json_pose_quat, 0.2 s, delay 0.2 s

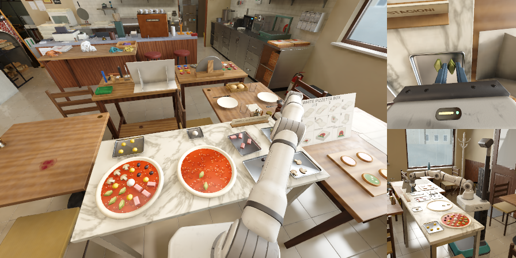R 673 -473 894, 4 -4 -100, 14 -99 4, 21. Base. Camera 7 143 1535, 74 -7 -67, -9 -100 0
{"arm": {"position": [0.673, -0.473, 0.894], "rotation": [0.021, 0.997, 0.068, 0.018], "gripper": 0.021}, "base": [0.000, 0.000, 0.000]}

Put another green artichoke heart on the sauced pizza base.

{"arm": {"position": [0.653, -0.429, 0.925], "rotation": [0.004, 0.990, 0.142, -0.001], "gripper": 0.020}}
